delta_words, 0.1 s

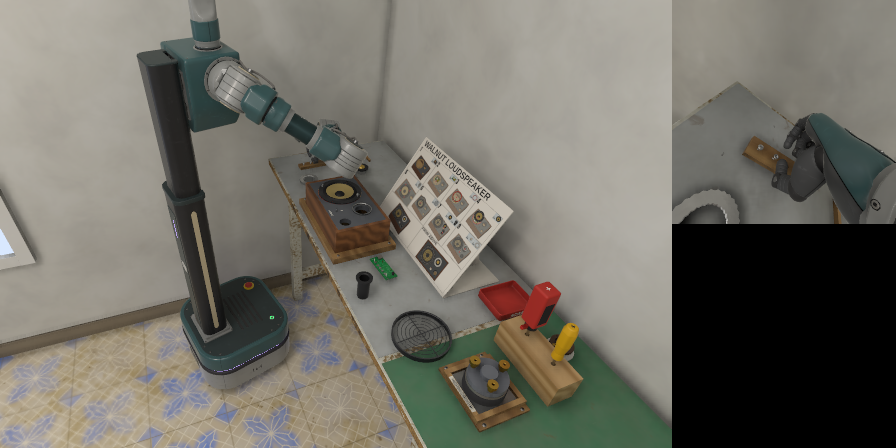R -65 870 1514, -3 100 8, -38 -9 92, 8, tips 17 30 106, 18 64 108, 6 43 74, -10 40 66, -22 39 60. Base. Camera 898, 2 62 79, 100 -3 0

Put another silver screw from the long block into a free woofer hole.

R left 4 down 7 near 1 close 1t500500500i499500500m500500500r500500500l500500500 B500500500
